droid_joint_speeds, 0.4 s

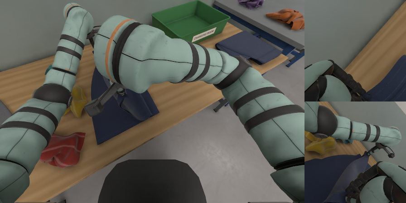R joints 89 18 -48 122 106 -138 120, 369 91 204, 0 0 -100, 81 59 0, 0, tips 14 35 103, 19 45 106, 5 42 106. L joints 69 27 -8 62 41 -105 71, 719 290 96, -1 0 -100, -88 -47 1, 0, tips 12 -25 105, 18 -38 104, 3 -38 105. Torso joints 180. Base. Head 0 48. Camera 177 1 479, 50 0 -87, 0 -100 0

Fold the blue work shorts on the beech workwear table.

[-0.01, -0.06, -0.05, -0.02, -0.07, 0.01, 0.01, 1.00, 0.000, 0.000, 0.000, 0.000, 0.000, 0.000, 0.000, 0.000, 0.000, -0.03, 0.01, 0.03, 0.04, 0.01, 0.03, 0.01, 1.00, 0.000, 0.000, 0.000, 0.000, 0.000, 0.000, 0.000, 0.000, 0.000, 0.000, 0.000, 0.000, 0.000, 0.00, 0.00]
